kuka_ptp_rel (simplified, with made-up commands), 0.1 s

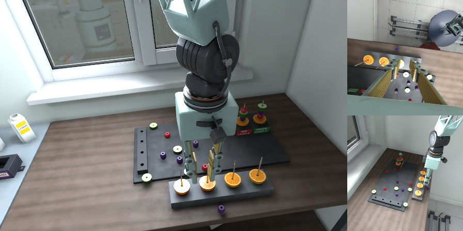R joints 27 38 123 2 19 -61, 591 -281 155, 0 1 -100, -53 85 1, 35. Torso joints 234. Base. Camera 218 -412 659, 69 38 -61, 43 -90 -7

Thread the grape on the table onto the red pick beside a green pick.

PTP_REL {A1 1.30, A2 1.45, A3 -0.83, A4 0.00, A5 -0.64, A6 -1.31}
